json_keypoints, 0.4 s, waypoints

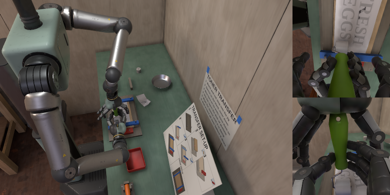R 296 -48 123, 2 100 5, 100 -2 2, 15, tips 0 -18 144, 23 17 146, 0 16 146, -23 16 146. L 295 -45 113, 0 -1 -100, 100 2 0, 120, tips 0 69 145, 23 -102 129, 0 -68 146, -23 -103 129. Base. Camera 343 -834 1108, 11 66 -74, 98 -20 -2
{"right": {"points": [294.3, -168.2, 116.5, 278.5, -48.1, 122.3, 313.9, -48.7, 122.9], "thumb": [0.0, -17.5, 144.1], "index": [23.0, 16.6, 145.7], "middle": [0.0, 15.5, 145.7], "ring": [-23.0, 16.1, 145.6]}, "left": {"points": [295.6, -43.9, 232.5, 364.9, -43.3, 112.2, 225.2, -46.6, 112.9], "thumb": [0.0, 69.3, 144.7], "index": [23.0, -102.5, 129.4], "middle": [0.0, -68.1, 146.5], "ring": [-23.0, -102.8, 128.8]}, "base": [0.0, 0.0, 0.000]}

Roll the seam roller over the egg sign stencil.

{"right": {"points": [294.6, -168.8, 114.3, 286.2, -48.8, 119.9, 307.7, -49.2, 120.4], "thumb": [0.0, 8.9, 131.2], "index": [23.0, -1.2, 138.3], "middle": [0.0, 3.3, 141.5], "ring": [-23.0, -0.3, 138.7]}, "left": {"points": [295.6, -43.9, 232.0, 364.6, -42.7, 111.4, 224.7, -46.1, 112.6], "thumb": [0.0, 69.1, 145.4], "index": [23.0, -101.8, 129.5], "middle": [0.0, -68.3, 146.7], "ring": [-23.0, -102.8, 128.9]}, "base": [0.5, 0.7, 0.000]}
